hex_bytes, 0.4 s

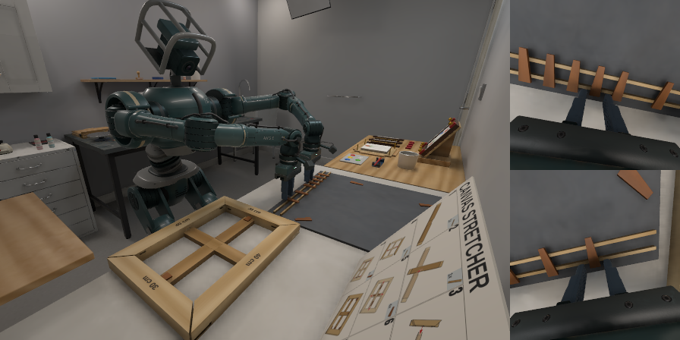R 117 384 775, 0 100 0, -59 0 -81, 30. L 227 383 930, 0 100 0, -59 0 -81, 28. Base. Camera 422, 0 35 94, 100 0 0

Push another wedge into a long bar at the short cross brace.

8047FD86E800800800BA28077F887080781B800BED800800800
